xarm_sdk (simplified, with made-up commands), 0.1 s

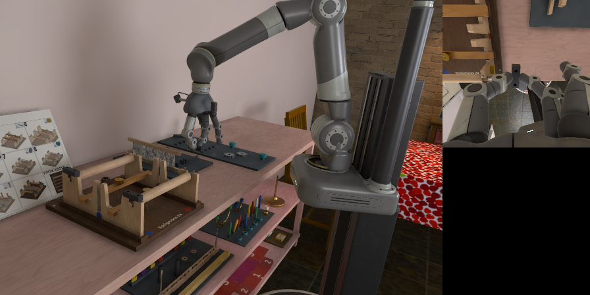R 501 2 189, 1 -1 -100, -49 -87 0, 10, tips 0 -19 175, 30 95 176, 0 14 178, -30 95 176. Base. Camera 374 1137 543, 4 -95 -30, -99 -7 9
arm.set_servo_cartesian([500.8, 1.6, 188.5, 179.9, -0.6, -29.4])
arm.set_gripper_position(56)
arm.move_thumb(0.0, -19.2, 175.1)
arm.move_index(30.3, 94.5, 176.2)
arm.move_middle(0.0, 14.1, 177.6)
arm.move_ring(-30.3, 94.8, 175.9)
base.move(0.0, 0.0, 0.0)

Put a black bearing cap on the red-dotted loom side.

arm.set_servo_cartesian([503.2, 52.0, 189.9, 180.3, -0.3, -27.9])
arm.set_gripper_position(0)
arm.move_thumb(0.0, 7.7, 162.2)
arm.move_index(30.3, 94.1, 176.3)
arm.move_middle(0.0, -27.9, 151.6)
arm.move_ring(-30.3, 95.6, 175.9)
